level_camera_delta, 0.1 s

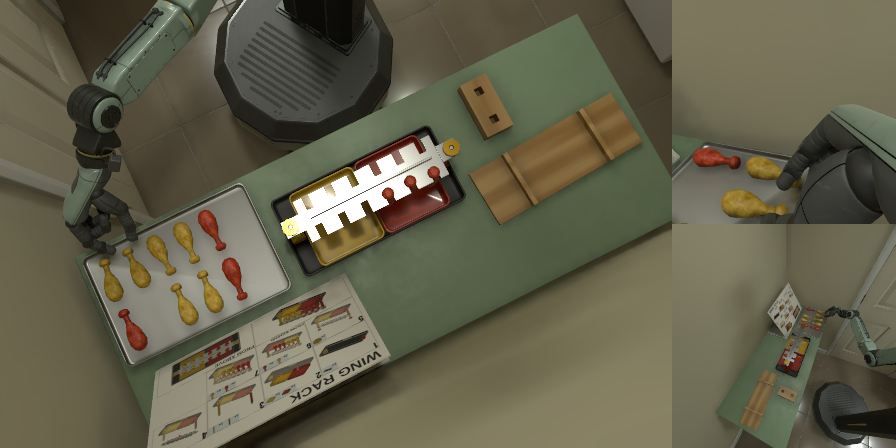R -432 1121 99, 38 72 -58, -85 3 -53, 14, tips 20 33 148, 21 80 150, 8 52 90, -13 48 80. Base. Camera 2028, -1 99 12, 100 1 0

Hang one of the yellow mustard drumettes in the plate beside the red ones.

R498511495500500500499t500500500i500500499m500500500r500500499 B500500500
